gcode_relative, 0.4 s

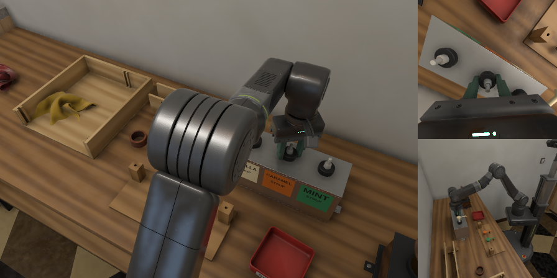R 675 165 153, 0 0 -100, -82 57 0, 37. Camera 183 -73 805, 44 48 -76, 73 -68 -1

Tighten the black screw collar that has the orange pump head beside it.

G91 G1 X-0.2 Y0.5 Z0.0 A0.0 B0.0 C0.0 S48.3
